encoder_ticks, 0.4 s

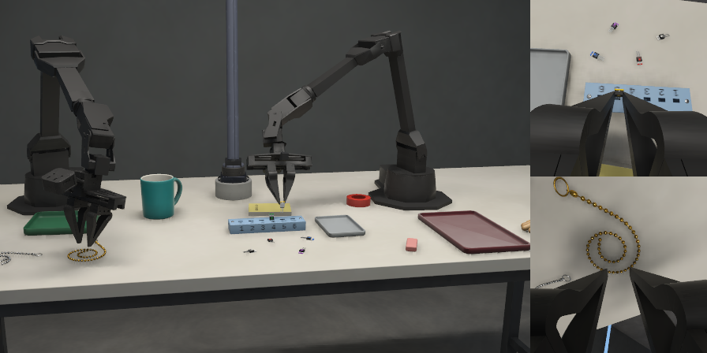R joints 30 22 97 -14 61 67, 457 -295 821, 12 -18 -98, 51 86 -9, 25. L joints 74 14 110 -40 55 -77, 276 110 846, 54 3 -84, 10 -99 4, 9. Camera 1613 4 1227, -97 5 -24, 5 100 0
2385,2294,3154,1887,2742,2805,25,2887,2209,3294,1594,2675,1177,9

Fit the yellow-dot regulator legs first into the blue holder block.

2385,2294,3154,1887,2742,2805,25,2891,2212,3310,1578,2659,1198,4
